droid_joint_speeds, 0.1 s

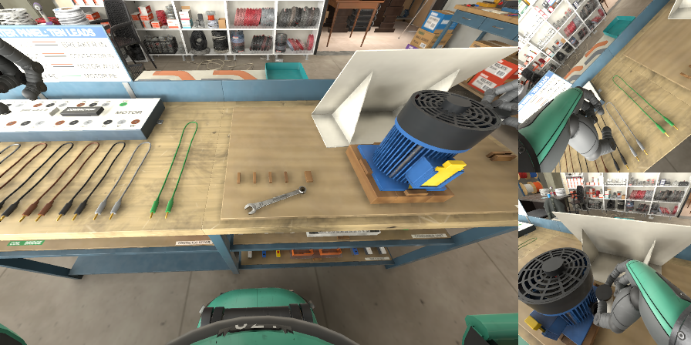R joints 104 93 -85 73 134 -79 -15, 446 -506 197, -8 61 -79, 99 14 0, 14, tips 16 26 107, 17 66 108, 6 45 63, -10 43 56, -22 42 51. L joints 145 95 -97 128 97 -90 25, 380 325 274, -1 0 -100, -98 18 1, 13, tips 17 -27 106, 18 -67 108, 6 -43 74, -10 -40 66, -22 -39 59. Torso joints 226. Base. Head -2 43. Camera 145 -3 410, 63 -2 -78, -3 -100 0

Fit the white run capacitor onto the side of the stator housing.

[-0.03, 0.05, -0.03, 0.13, 0.02, 0.09, 0.02, 1.00, 0.000, 0.000, 0.000, 0.000, 0.000, 0.000, 0.000, 0.000, 0.000, 0.000, 0.000, 0.000, 0.000, 0.000, 0.000, 0.00, 0.00, 0.00, 0.00, 0.00, 0.00, 0.00, 0.87, 0.000, 0.000, 0.000, 0.000, 0.000, 0.000, 0.000, 0.000, 0.000, 0.000, 0.000, 0.000, 0.000, 0.000, 0.000, 0.000, 0.000, 0.000, 0.00, 0.00, 0.00]
